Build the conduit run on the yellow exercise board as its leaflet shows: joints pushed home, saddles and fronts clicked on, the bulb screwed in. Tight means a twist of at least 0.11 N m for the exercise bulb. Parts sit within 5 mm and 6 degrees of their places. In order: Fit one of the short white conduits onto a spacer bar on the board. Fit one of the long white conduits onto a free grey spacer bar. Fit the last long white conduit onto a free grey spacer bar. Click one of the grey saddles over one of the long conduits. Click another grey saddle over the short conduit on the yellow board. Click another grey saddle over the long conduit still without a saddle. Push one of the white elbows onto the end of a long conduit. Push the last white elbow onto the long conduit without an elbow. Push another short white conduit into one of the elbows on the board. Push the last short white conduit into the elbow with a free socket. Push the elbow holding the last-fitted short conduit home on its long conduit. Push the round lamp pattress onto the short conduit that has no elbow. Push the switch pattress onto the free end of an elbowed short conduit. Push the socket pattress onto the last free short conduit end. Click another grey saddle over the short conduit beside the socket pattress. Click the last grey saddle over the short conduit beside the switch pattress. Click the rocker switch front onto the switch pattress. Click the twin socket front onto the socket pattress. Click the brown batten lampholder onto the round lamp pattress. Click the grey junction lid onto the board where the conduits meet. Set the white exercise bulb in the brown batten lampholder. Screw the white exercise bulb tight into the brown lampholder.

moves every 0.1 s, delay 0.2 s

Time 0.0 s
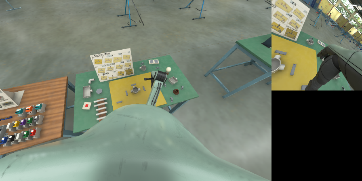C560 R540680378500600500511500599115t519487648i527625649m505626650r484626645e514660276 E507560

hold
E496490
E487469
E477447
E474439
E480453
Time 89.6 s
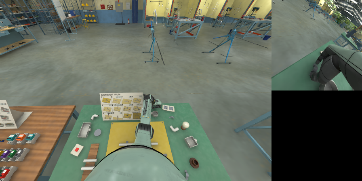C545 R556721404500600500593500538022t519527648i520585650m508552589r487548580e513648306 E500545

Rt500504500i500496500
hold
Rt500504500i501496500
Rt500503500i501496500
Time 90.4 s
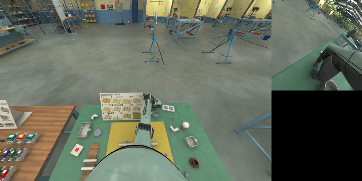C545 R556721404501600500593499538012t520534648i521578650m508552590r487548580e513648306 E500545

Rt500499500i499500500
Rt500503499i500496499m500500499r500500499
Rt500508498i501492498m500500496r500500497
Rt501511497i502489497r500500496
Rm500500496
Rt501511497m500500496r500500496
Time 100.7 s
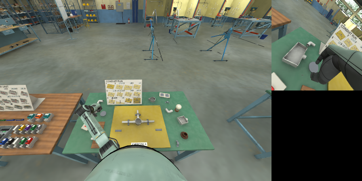C545 R399702373500600499511501599022t520527648i520585650m508552589r487548579e460652283 E500545

hold
hold
hold
hold
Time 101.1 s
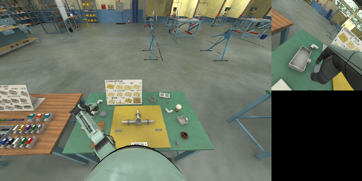C545 R394702374500600500511500599022t520527648i520585650m508552589r487548579e458651284 E500545

B503500500
B511500500
B523500500
B534500500
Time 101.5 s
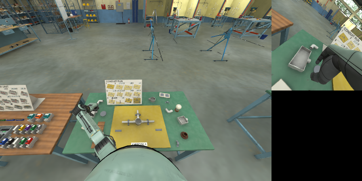C545 R394702374500600500511500599022t520527648i520585650m508552589r487548579e458651286 E500545

B544500500
B550500500
B553500500
B555500500
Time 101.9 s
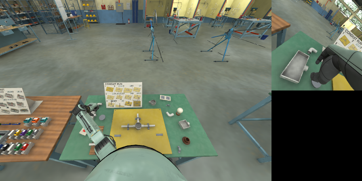C545 R394702374500600500511500599022t520527648i520585650m508552589r487548579e458651287 E500545

B553500501
B547500501
B540500500
B531500500
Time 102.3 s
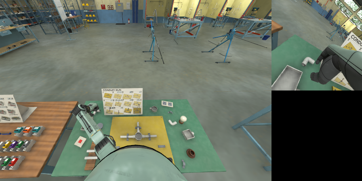C545 R394702373499600500511500599022t520527648i520585650m508552589r487548579e458651286 E500545

B519500500
hold
hold
R500499498 B500500500
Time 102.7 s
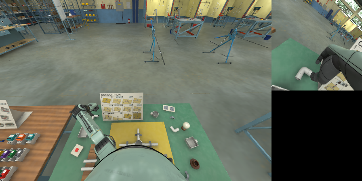C545 R394702373500600500511500599022t520527648i520585650m508552589r487548579e458651283 E500545

R500507499
R500516502
R499524501
R499526500
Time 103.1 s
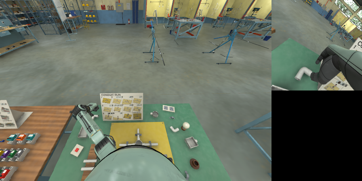C545 R394704374499600500511500599022t520527648i520585650m508552589r487548579e458651284 E500545

R499526498
R500524499
R500520500500501500500
R500514500
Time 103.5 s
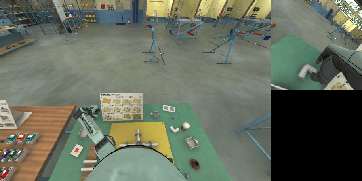C545 R394714374500600500511500599022t520527648i520585650m508552589r487548579e458650285 E500545

R500507500
hold
hold
hold
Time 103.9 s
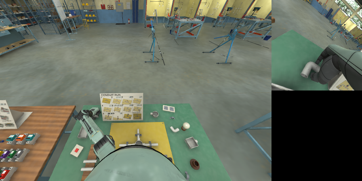C545 R394721373500600500512500599022t520527648i520585650m508552589r487548579e457650285 E500545

hold
R500500500t500503500i500497500
Rt500504500i500496500
Rt500504500i500496500
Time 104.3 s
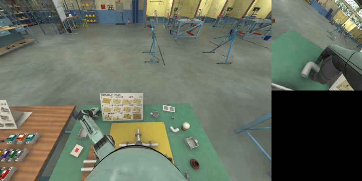C545 R394720374500600500512500599022t520527648i520585650m508552589r487548579e457650285 E500545

Rt500504500i500496500
Rt500503500i501496500
Rt500503500i501496500
Rt499503500i500496500
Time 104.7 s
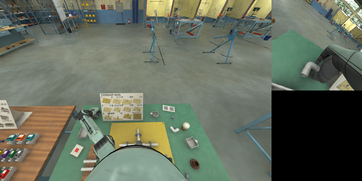C545 R394720374500600500512500599015t520532648i520581650m508552589r487548579e457650285 E500545

Rt500503500i500496500
Rt499500500i499500500
Rt500503499i500496499
Rt501508498i501492498m500500497r500500497
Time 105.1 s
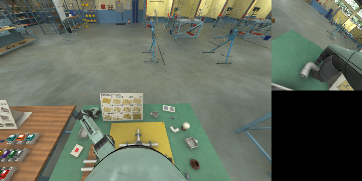C545 R394720374500600500512500599011t519535649i521578650m508552589r487548579e457650285 E500545

Rt502512497i502488497m500500496r500500496
Rt501511497
Rt501512497i502488497m500500496r500500497
R500499500m500500496r500500497
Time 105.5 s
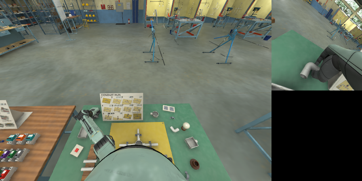C545 R394720374500600500512500599009t520536648i521576650m508553586r487549576e457650285 E500545

R500498500m500500496r500500497
R500493500m500500496r500501497
R500485500m500500496r500501497
R500473500500499500500
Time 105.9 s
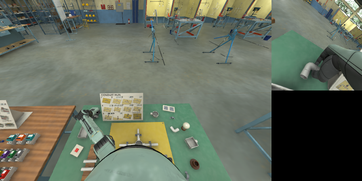C545 R394720374500600500512500599009t519536648i521576650m508553582r487549573e457650285 E500545

R500459500500497500500m500500497r500501497
R501448500500496500500
R502440500500496499500t502512497m500501498r500501498
R509440497499495499500
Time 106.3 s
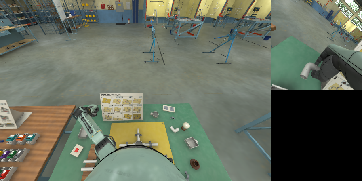C545 R394702374499600501508499600009t519536648i521576650m508553577r487550569e459651284 E500545

R520447494499494500500r500501499
R533457491499494500500
R545467487499495499500
R554476485499495499500
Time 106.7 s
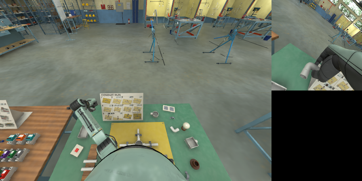C545 R402679371499600501500499600010t520536648i521576650m508554576r487551568e463654283 E500545

R559485483499495500500
R561491482499495500500
R562496482499495499500
R562499482499496499500
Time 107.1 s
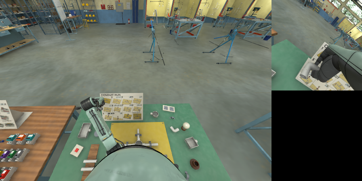C545 R427671364499600501492499600010t520536648i521576650m508554576r487551567e477661276 E500545

R563501481
R563501482499501499500
R562500482499503499500
R562500481499505499500
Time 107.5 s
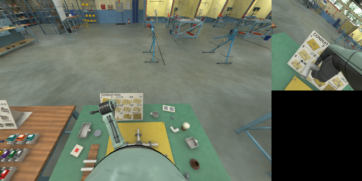C545 R454671356499600501489499599010t520536648i521576650m508554576r487551567e491667265 E500545

R562501481499508499500
R562501482500511499500
R562501482500513499500
R563501482499516499500
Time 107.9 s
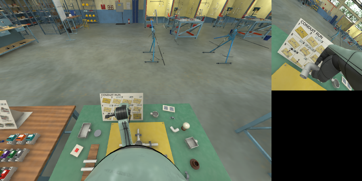C545 R481671348499600501500499600010t520536648i521576650m508554576r487551567e499669253 E500545

R563501481499518499500
R562501481499521499500
R562500482499523498500
R562500482499525498500
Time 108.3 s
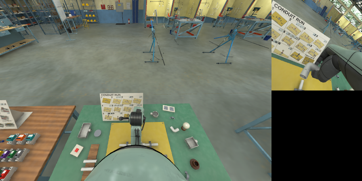C545 R508671340498600501526500596010t520536648i521576650m508554576r487551567e501670244 E500545

R562502482499527499500
R560505482499528499500
R556509483499529498500
R551514485499529498500
